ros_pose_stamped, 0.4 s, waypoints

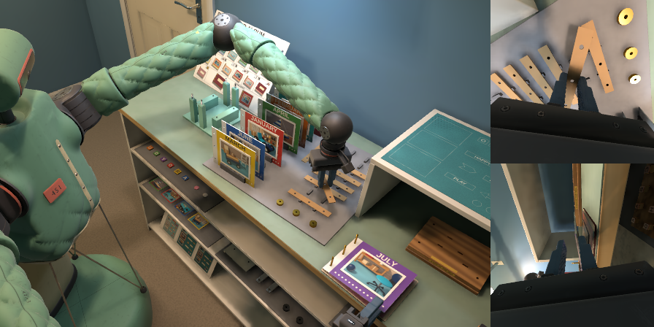R 1038 -158 857, 58 82 0, 13 -10 -99, 22. L 890 205 890, 0 0 -100, -94 -35 0, 19. Base. Camera 822 -704 1758, -14 73 -67, 98 20 1
right_pose: {position: {x: 1.0375, y: -0.1583, z: 0.8567}, orientation: {x: -0.690, y: 0.159, z: -0.267, w: 0.653}}
right_gripper: {position: 0.0218}
left_pose: {position: {x: 0.8904, y: 0.2053, z: 0.8896}, orientation: {x: -0.822, y: 0.570, z: -0.001, w: 0.001}}
left_gripper: {position: 0.0188}
base: {forward: 0.0000, left: 0.0000, turn_left: 0.000}

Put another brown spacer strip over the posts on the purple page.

right_pose: {position: {x: 1.0234, y: -0.1800, z: 0.8567}, orientation: {x: -0.690, y: 0.158, z: -0.267, w: 0.653}}
left_pose: {position: {x: 0.9053, y: 0.1126, z: 0.8929}, orientation: {x: -0.696, y: 0.718, z: 0.001, w: -0.003}}
left_gripper: {position: 0.0000}
base: {forward: 0.0000, left: 0.0000, turn_left: 0.001}
